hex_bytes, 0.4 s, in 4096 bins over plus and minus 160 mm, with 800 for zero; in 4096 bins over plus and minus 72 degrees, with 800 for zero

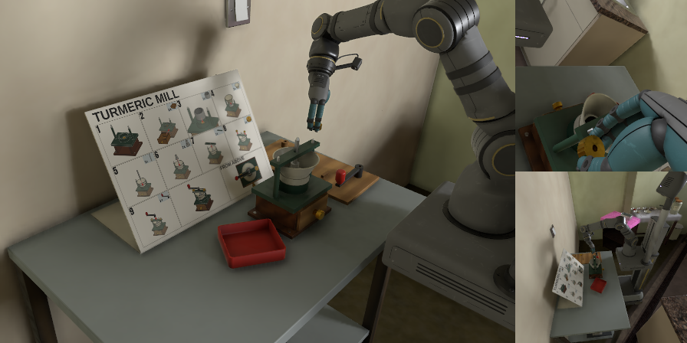R 157 443 993, 0 100 1, -28 1 -96, 18, tips 13 23 104, 17 54 105, 3 52 105. Base. Camera 640, 2 50 86, 100 -5 0

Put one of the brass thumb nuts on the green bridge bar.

7F38F58108018057B5F7A800800800800800800800800800800800800
